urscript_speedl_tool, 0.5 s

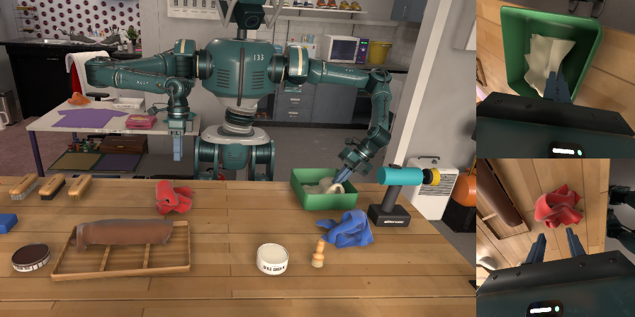R -165 440 939, 0 98 -18, -3 18 98, 40. L 380 547 1009, -54 84 -5, 84 54 10, 3. Base. Camera 604, 2 43 90, 100 -6 0

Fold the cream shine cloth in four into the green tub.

speedl(in_tool([0.000, 0.000, 0.000, 0.00, 0.00, 0.00]), a=5) # right
rq_move(162) # right
speedl(in_tool([0.001, 0.024, 0.010, -0.21, 0.00, 0.00]), a=5) # left
rq_move(246) # left
set_base([0.000, 0.000, 0.000])
